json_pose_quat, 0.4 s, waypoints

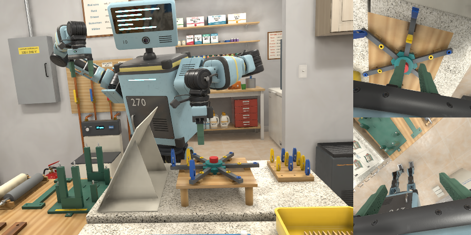R 326 -191 1317, 0 0 -100, 0 -100 0, 110. L 432 467 1076, 1 0 -100, -91 -42 -1, 28. Base. Camera 1293 885 1336, -85 -50 -18, -50 86 -6
{"right": {"position": [0.326, -0.191, 1.317], "rotation": [0.001, 1.000, 0.001, 0.000], "gripper": 0.110}, "left": {"position": [0.432, 0.467, 1.076], "rotation": [0.004, -0.842, 0.540, -0.003], "gripper": 0.028}, "base": [0.000, 0.000, 0.000]}

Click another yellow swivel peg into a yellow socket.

{"right": {"rotation": [0.002, 1.000, 0.001, 0.000]}, "left": {"position": [0.318, 0.581, 1.036], "rotation": [0.001, -0.844, 0.536, -0.001]}}
